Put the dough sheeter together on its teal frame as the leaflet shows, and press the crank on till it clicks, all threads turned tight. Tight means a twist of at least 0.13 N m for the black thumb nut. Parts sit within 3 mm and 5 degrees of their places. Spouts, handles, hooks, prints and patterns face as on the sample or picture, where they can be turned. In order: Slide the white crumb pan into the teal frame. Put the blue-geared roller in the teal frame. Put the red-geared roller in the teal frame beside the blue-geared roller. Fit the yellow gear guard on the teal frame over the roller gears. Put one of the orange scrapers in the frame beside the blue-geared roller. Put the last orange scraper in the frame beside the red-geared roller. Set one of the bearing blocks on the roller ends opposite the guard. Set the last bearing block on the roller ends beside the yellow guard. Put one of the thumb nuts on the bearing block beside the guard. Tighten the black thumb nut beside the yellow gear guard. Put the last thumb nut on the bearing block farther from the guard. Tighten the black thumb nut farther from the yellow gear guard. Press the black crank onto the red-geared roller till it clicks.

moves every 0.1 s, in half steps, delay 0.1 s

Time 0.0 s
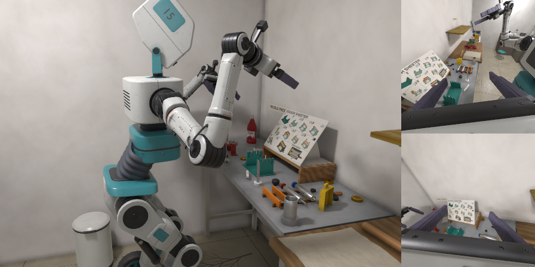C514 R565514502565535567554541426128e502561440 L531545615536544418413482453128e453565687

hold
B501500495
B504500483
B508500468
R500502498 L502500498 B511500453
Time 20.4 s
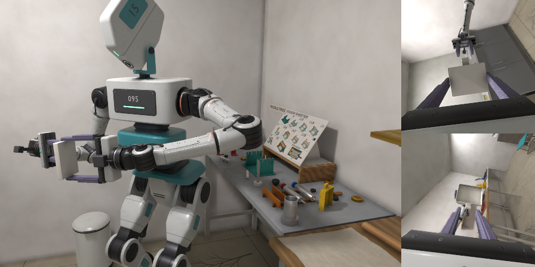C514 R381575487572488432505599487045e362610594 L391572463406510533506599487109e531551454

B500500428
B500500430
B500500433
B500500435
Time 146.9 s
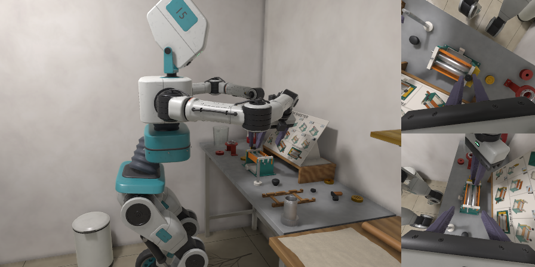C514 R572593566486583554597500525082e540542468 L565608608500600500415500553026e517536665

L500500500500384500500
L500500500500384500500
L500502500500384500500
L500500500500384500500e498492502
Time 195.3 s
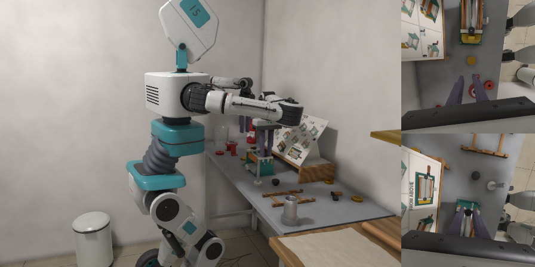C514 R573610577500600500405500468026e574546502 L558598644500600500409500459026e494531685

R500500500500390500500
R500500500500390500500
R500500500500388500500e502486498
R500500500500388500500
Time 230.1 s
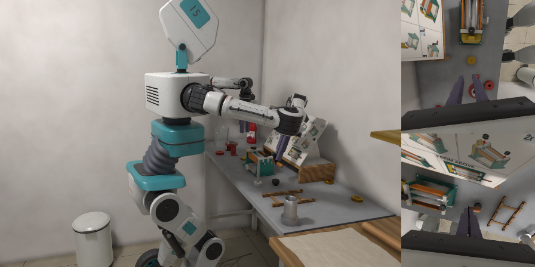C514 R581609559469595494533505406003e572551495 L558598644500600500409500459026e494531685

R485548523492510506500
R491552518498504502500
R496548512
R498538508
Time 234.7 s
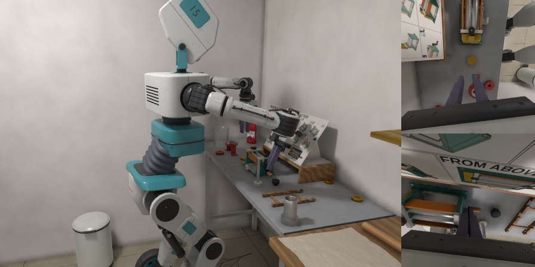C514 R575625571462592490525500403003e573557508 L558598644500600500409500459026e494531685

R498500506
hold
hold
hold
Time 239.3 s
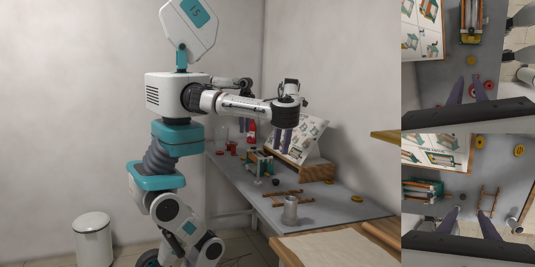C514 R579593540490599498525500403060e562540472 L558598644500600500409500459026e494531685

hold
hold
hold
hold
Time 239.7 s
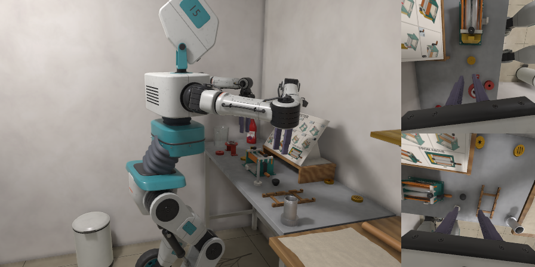C514 R579593540490599498525500403060e562540472 L558598644500600500409500459026e494531685

done
